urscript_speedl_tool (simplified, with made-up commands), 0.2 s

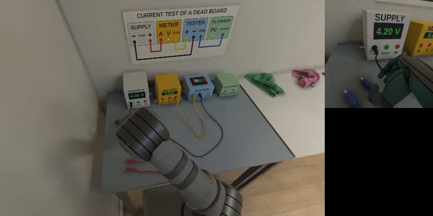R -174 670 489, -58 77 27, 42 0 91, 8, tips 15 24 91, 15 55 92, 5 37 62. Base. Camera 700, 0 75 66, 100 0 0

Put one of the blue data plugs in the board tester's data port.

speedl(in_tool([-0.015, 0.000, 0.076, 0.01, -0.01, 0.00]), a=5)
rq_move(228)
set_thumb([0.000, 0.000, 0.000])
set_index([0.000, 0.000, 0.000])
set_middle([0.000, 0.000, 0.000])
set_base([0.000, 0.000, 0.00])
